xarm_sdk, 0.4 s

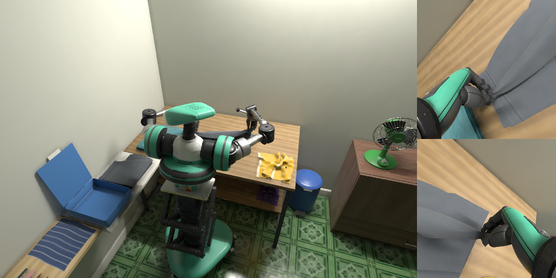R 630 -262 114, -26 2 -96, 96 -10 -26, 0, tips 15 40 124, 20 52 126, 4 51 125, -12 47 122, -28 49 110. L 568 161 71, -40 3 -92, -92 7 40, 1, tips 16 -37 125, 22 -53 126, 5 -53 125, -13 -47 122, -28 -49 109. Base. Camera -940 -427 1238, 75 24 -61, 28 -96 -3
right.set_servo_cartesian([629.7, -262.5, 113.5, -164.7, 0.1, 84.3])
right.set_gripper_position(0)
right.move_thumb(14.6, 39.6, 124.4)
right.move_index(20.4, 52.4, 125.9)
right.move_middle(3.6, 51.0, 125.4)
right.move_ring(-12.5, 47.4, 122.1)
right.move_little(-27.6, 49.2, 109.6)
left.set_servo_cartesian([567.5, 160.6, 71.2, 156.6, 0.1, -94.4])
left.set_gripper_position(10)
left.move_thumb(16.0, -36.8, 125.5)
left.move_index(22.3, -52.8, 126.4)
left.move_middle(4.9, -53.1, 125.3)
left.move_ring(-12.8, -47.1, 121.7)
left.move_little(-27.7, -49.3, 109.3)
base.move(0.0, 0.0, 0.0)

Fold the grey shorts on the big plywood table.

right.set_servo_cartesian([595.5, -259.9, 152.3, -166.2, 0.4, 84.2])
right.move_thumb(20.2, 74.6, 105.9)
right.move_index(19.4, 31.5, 115.9)
right.move_middle(4.7, 41.7, 120.1)
right.move_ring(-12.5, 47.3, 122.1)
right.move_little(-28.0, 50.0, 109.5)
left.set_servo_cartesian([548.6, 161.5, 91.1, 160.3, 0.0, -94.4])
left.set_gripper_position(0)
left.move_thumb(20.2, -76.0, 104.7)
left.move_index(18.4, -29.8, 115.7)
left.move_middle(5.0, -42.6, 119.8)
left.move_ring(-12.5, -46.4, 122.0)
left.move_little(-27.7, -49.2, 109.3)
base.move(0.1, 0.0, 0.0)
